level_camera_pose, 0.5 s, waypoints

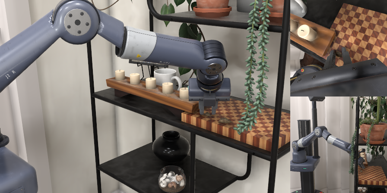R 173 394 1048, 7 82 57, 99 -1 -11, 23. Camera 438, -1 32 95, 100 3 0
R543598512507582557599499489023

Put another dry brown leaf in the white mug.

R543599512507582557599499489017
